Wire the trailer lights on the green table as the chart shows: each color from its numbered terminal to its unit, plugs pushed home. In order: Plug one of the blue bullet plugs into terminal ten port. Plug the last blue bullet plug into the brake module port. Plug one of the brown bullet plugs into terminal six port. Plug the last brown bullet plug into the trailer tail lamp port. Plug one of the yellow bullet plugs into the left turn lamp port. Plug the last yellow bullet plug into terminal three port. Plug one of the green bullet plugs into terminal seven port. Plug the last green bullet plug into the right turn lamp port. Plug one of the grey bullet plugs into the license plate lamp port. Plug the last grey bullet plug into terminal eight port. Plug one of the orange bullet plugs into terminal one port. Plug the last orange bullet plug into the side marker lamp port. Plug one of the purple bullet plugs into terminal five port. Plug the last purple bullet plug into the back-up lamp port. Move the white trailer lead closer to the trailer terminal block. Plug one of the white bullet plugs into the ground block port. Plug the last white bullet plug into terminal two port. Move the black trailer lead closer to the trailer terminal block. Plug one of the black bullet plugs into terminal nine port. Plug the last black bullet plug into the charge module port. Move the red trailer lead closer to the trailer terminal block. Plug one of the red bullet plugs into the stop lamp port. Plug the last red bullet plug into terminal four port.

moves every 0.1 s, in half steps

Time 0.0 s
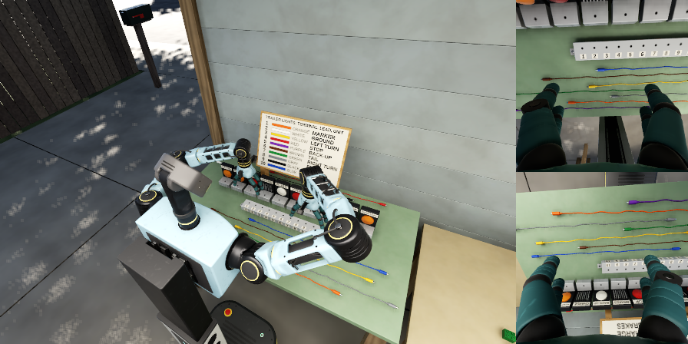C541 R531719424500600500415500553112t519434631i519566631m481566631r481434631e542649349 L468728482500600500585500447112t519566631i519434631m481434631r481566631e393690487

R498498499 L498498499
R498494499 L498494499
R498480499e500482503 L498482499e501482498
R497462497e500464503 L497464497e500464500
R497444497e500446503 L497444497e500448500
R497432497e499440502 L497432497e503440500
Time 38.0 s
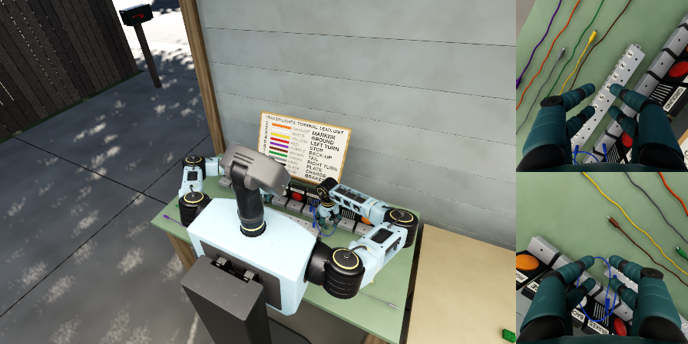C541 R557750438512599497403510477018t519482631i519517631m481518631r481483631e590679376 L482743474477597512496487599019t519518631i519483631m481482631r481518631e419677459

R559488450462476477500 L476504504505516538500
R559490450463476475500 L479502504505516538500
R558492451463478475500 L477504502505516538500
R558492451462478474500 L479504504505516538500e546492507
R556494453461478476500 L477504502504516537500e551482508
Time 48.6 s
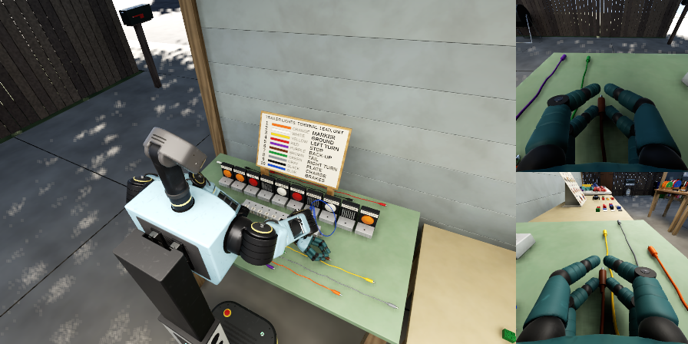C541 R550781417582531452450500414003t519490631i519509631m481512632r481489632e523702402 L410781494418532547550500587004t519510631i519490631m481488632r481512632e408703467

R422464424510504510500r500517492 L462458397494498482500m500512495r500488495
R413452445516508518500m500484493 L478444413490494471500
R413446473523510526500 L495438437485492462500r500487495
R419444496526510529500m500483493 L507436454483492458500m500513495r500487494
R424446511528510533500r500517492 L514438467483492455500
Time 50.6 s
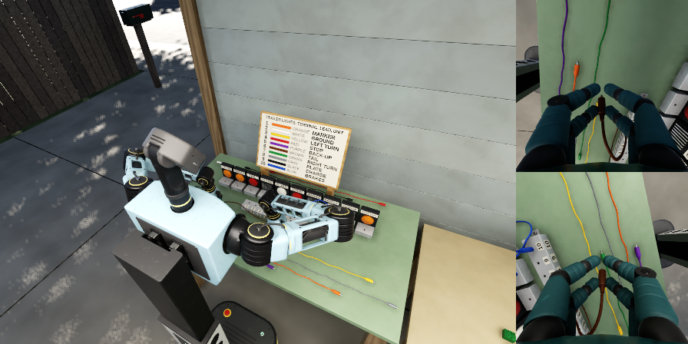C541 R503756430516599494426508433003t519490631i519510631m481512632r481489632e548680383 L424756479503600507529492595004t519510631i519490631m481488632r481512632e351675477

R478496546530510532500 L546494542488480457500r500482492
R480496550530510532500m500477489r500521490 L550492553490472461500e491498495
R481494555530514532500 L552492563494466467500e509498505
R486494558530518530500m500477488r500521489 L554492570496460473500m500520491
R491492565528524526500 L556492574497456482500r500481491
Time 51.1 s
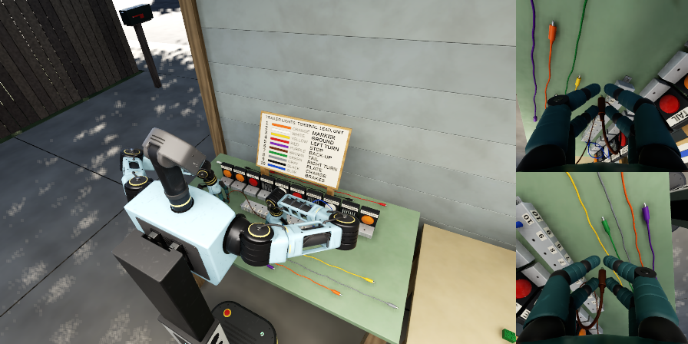C541 R498755441494599514419504441003t519490631i519510631m481512632r481489632e549681377 L435754489527596504509494599004t519510631i519490631m481488632r481512632e349674476

R499494568525528523500m500476488r500522489 L555492575499452489500m500520490
R508492573520534516500 L553492577499450494500
R518492574514540511500m500476487 L553494577501450498500
R526490573508544506500 L553494577501450498500m500521490r500480490
R530490574503544503500m500475487r500522488 L552496578503450500500
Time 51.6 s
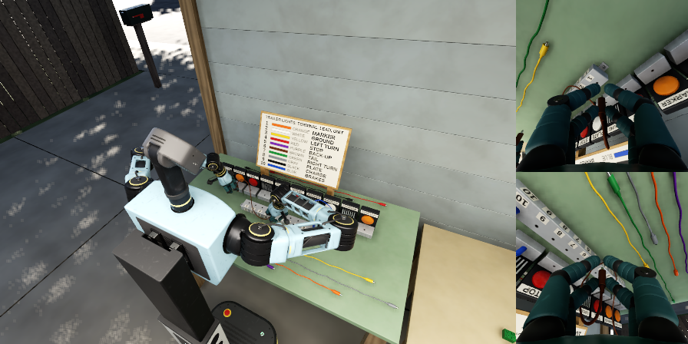C541 R500753456489595529407500463003t519490631i519510631m481512632r481489632e548683379 L446753506529595512475495597004t519510631i519490631m481489632r481512632e360676480

R532494572503544500500r500523488 L552498578503450500500
R533504573501544498500 L554506580502450501500m500521489r500479490e584510517
R533532568501538498500m500475486 L552528576500454500500e591518512
R529562560501530498500 L549554570500462500500m500522489e594528504
R523586542m500474486r500524487 L537582553503474500500r500479489
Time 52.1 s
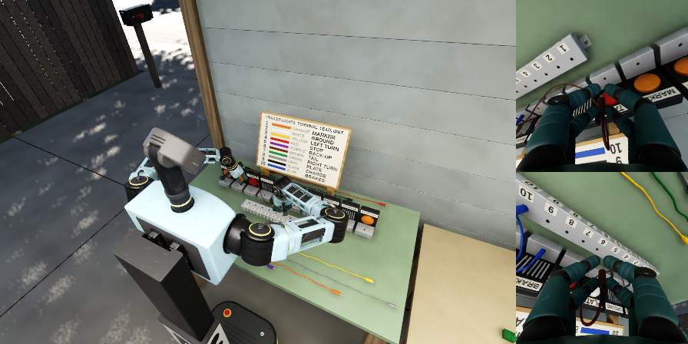C541 R507757471497595531400500490003t519490631i519510631m481511632r481489632e543687388 L457756522524595521445496583004t519510631i519490631m481489632r481512632e376680483

R514594524 L522596533r500478489
R507584511 L511590514
R502566501 L503574503m500523488
R500546497m500474485 L500550497
R498528496m500473485r500525486 L498530496r500477488
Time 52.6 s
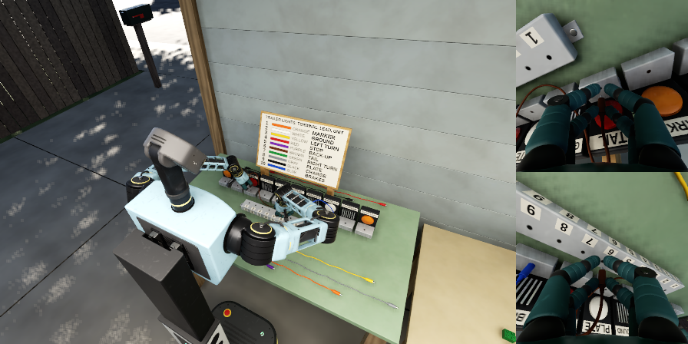C541 R509773475498595531400500494003t519490631i519510631m481511631r481489632e538694392 L460773527522595523440495580004t519510631i519490631m481489632r481512632e386688481

L498514496500500500500
R500504497
hold
L500498497m500524487
Rr500526486 Lr500476487
Rm500472484
Rr500526485
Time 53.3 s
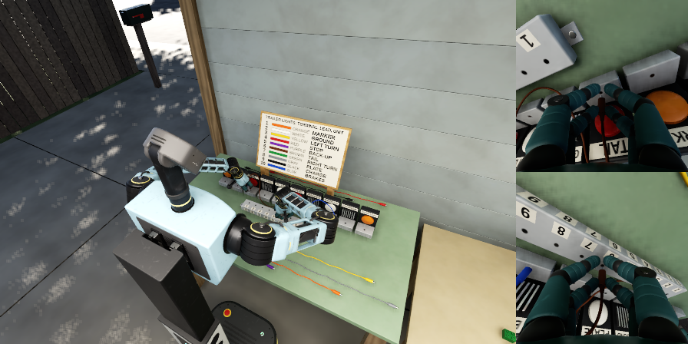C541 R509775475499595531400501494003t519490631i519510631m481511631r481489632e537694392 L460775527522595523440495580004t519510631i519490631m481489632r481511632e387689481

hold
L500498497m500525487r500475487
Rr500527485 Lm500525486
Rm500471484 Lr500475486
Rm500471483
Rr500527484
L500498497m500526486r500474486
Rr500528484
Rm500470483 L500500497
Rm500470482 L500502497m500526485
L500506497r500474485
Rr500528483 L500506497m500527485r500473485
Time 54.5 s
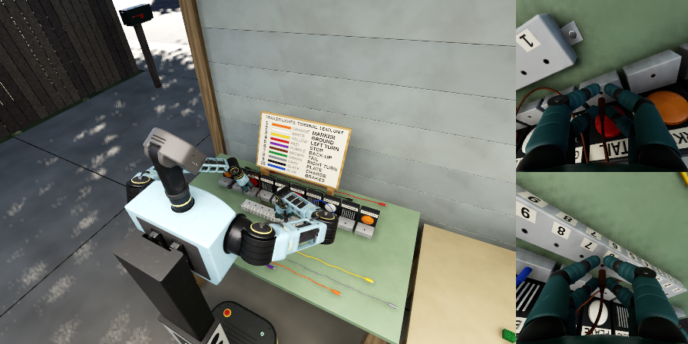C541 R509775475499595531400501494003t519490631i519510631m481511631r481489631e537694392 L460775527522595523440495580004t519510631i519490631m481489631r481511631e387689481

L500508497
Rm500469482r500529483 L500508497
L500510497
Rm500469481 L498512499m500527484
L497510497r500472484
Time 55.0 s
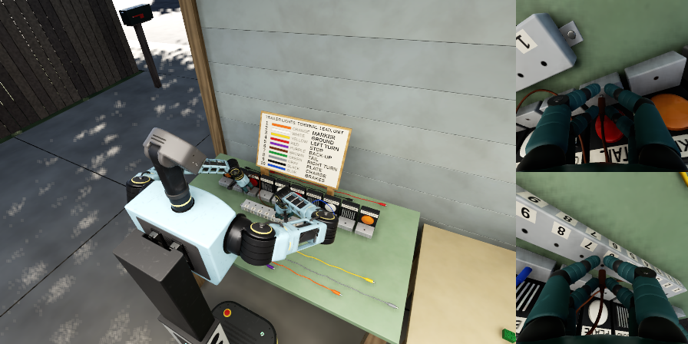C541 R509774475499595532400501494003t519490631i519510631m481511631r481489631e537694392 L460777527523595523440495580004t519510631i519490631m481489631r481511631e388690480

Lm500528484
Rr500529482
Rm500468481r500530482
hold
Rm500468480 Lm500528484
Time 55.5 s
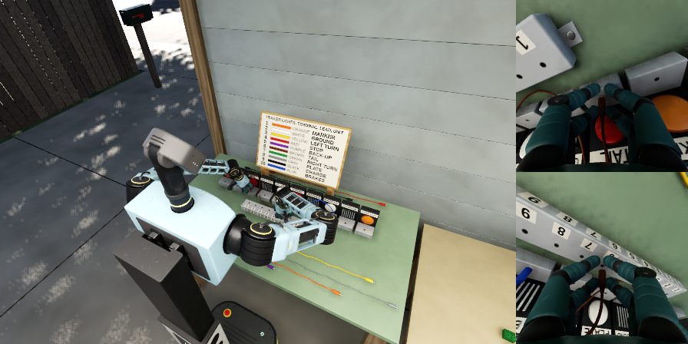C541 R509775475499595532400501494003t519490631i519510631m481511631r481489631e537694392 L460777527523594523440495580004t519510631i519490631m481489631r481511631e388691480

Lr500471484
L497506497r500471483
Rr500530481 L497510497
Rm500467480r500531481 L497512497m500529483
Rm500467479 L496514499
L496516499r500470483
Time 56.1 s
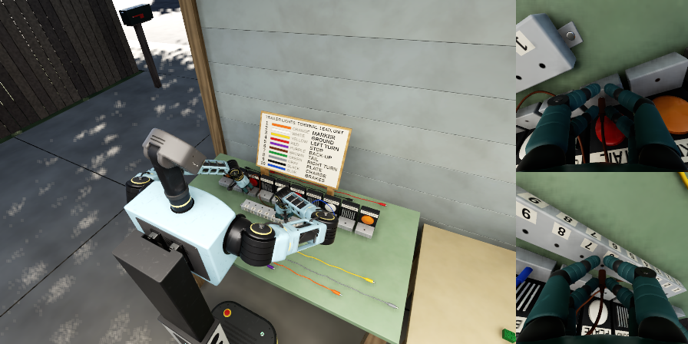C541 R509774475499595532400501494003t519490631i519510631m481511631r481489631e537694392 L460778527523594524440495580004t519510631i519490631m481489631r481511631e389691480

L497518500
hold
L497516497r500470482
Rr500532480 L498512499
Rm500466478 L497510497m500530483
Lr500469482
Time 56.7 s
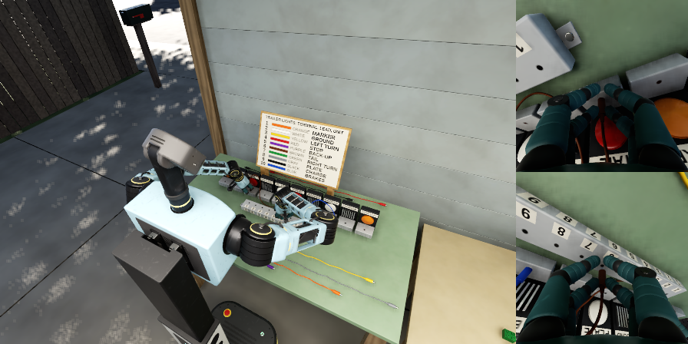C541 R509774475499595532400501494003t519490631i519510631m481511631r481489631e537695392 L460779527523594524440495580004t519510631i519490631m481489631r481511631e389692479

hold
hold
R499502502
R497504503 Lm500530482
R496504505m500465477r500533479
R497504503 Lm500531482r500468481
